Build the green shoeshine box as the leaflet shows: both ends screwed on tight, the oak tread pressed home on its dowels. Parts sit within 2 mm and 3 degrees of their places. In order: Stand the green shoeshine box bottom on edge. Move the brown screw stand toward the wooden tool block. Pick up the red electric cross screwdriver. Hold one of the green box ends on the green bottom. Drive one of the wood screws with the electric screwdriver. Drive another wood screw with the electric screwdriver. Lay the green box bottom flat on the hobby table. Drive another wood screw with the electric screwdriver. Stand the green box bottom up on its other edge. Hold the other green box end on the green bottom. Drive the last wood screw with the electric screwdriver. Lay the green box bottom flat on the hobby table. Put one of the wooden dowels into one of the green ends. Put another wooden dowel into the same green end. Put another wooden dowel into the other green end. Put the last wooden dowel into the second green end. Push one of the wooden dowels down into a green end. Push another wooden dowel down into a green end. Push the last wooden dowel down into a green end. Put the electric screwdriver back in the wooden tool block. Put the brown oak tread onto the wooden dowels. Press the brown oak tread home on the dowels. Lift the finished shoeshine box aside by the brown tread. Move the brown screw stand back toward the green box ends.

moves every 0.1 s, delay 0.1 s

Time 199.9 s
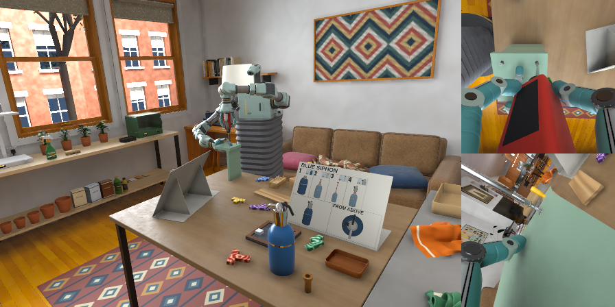C515 R492624746577512437488599504007t500476645i504503645m495504642e428612847 L490584735499600498488498401040t500525645i525484645m475487645e557534744

Rt498543470
Rt498543470 L499523496
Rt498543470 L499523495
Rt498543470 L499523495
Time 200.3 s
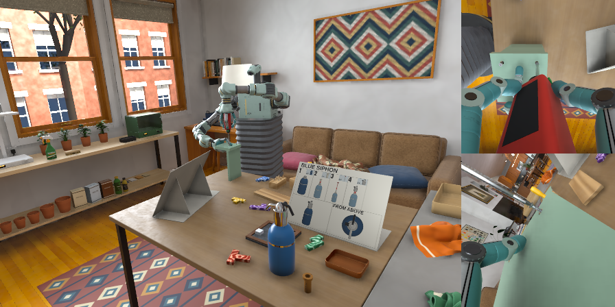C515 R492624746577512437488599504007t500476645i504503645m495504642e428612847 L490585735499600497488497401040t500525645i525484645m475487645e557534744

Rt498543470 L499524496
Rt498543470
Rt498543470
Rt498543470
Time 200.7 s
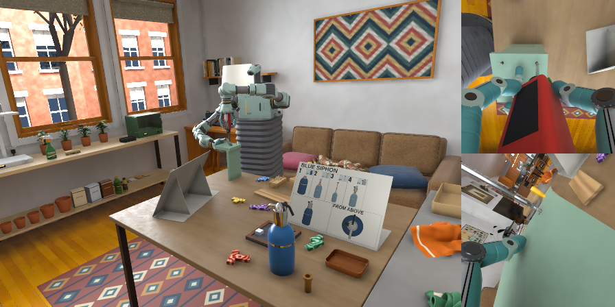C515 R492624746577512437488599504007t500476645i504503645m495504642e428612847 L490585735499600497488497401040t500525645i525484645m475487645e557534744

Rt498543470 L499523496
Rt498543470 L499524496
Rt498543470
Rt498543470
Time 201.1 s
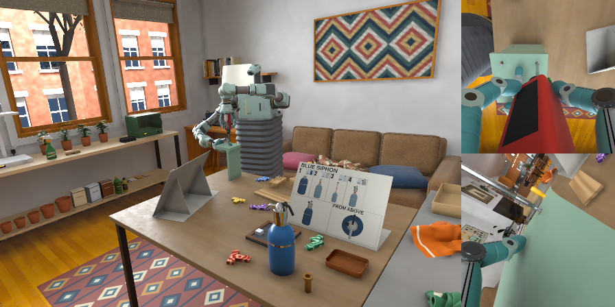C515 R492624746577512437488599504007t500476645i504503645m495504642e428612847 L490585735499600497488497401040t500525645i525484645m475487645e557534744

Rt498543470
Rt498543470 L499524496
Rt498543470
Rt498543470
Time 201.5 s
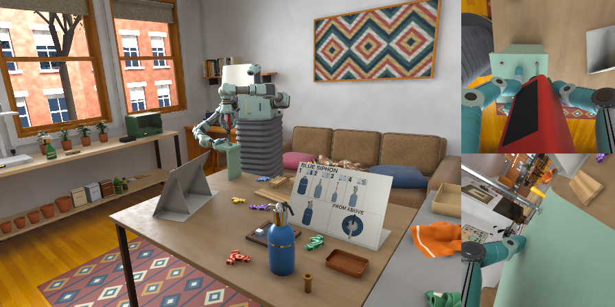C515 R492624746577512437488599504007t500476645i504503645m495504642e428612847 L490586735499600497488497401040t500525645i525484645m475487645e557535744

Rt498543470
Rt498543470 L499524495
Rt498543470
Rt498543470
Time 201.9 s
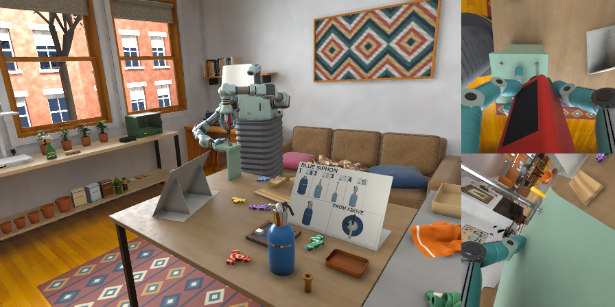C515 R492624746577512437488599504007t500476645i504503645m495504642e428612847 L490586735499600498489497401040t500525645i525484645m475487645e557535744

Rt498543470
Rt498543470 L499524496
Rt498543470
Rt498543470
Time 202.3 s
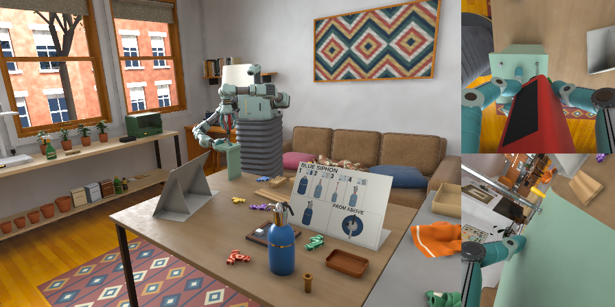C515 R492624746577512437488599504007t500476645i504503645m495504642e428612847 L490586735499600498489498401040t500525645i525484645m475487645e557535744

Rt498543470
Rt498543470 L498523496
Rt498543470 L498524496
Rt498543470
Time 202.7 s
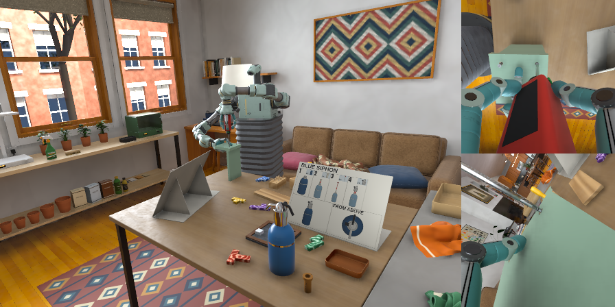C515 R492624746577512437488599504007t500476645i504503645m495504642e428612847 L490587735499600498489498401040t500525645i525484645m475487645e557535744

Rt498543470
Rt498543470 L499523496
Rt498543470 L499523496
Rt498543470 L499524496
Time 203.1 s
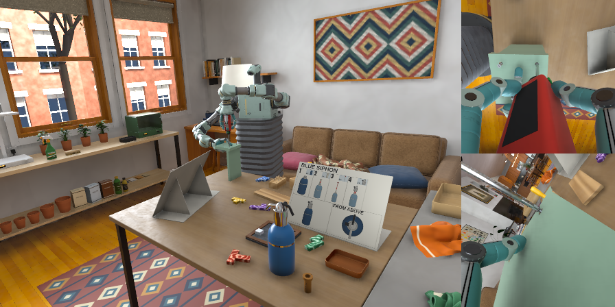C515 R492624746577512437488599504007t500476645i504503645m495504642e428612847 L490587735499600498489498401040t500525645i525484645m475487645e557535744

Rt498543470
Rt498543470
Rt498543470
Rt498543470
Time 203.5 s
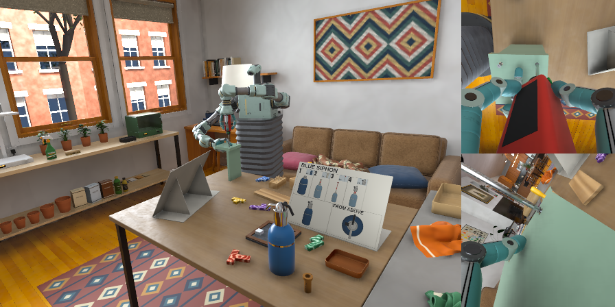C515 R492624746577512437488599504007t500476645i504503645m495504642e428612847 L490587735499600498489498401040t500525645i525484645m475487645e557536744

Rt498543470 L499523496
Rt498543470 L499524496
Rt498543470
Rt498543470
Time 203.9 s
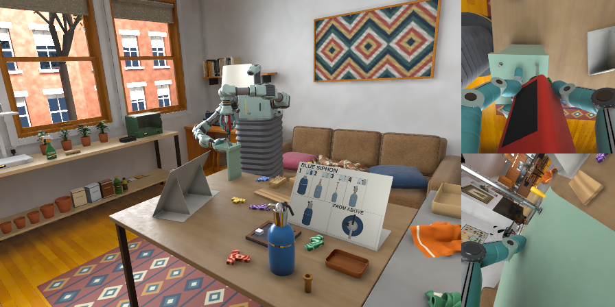C515 R492624746577512437488599504007t500476645i504503645m495504642e428612847 L490588735499600498489498401040t500525645i525483645m474488645e557536744

Rt498543470
Rt498543470
Rt498543470
Rt498543470
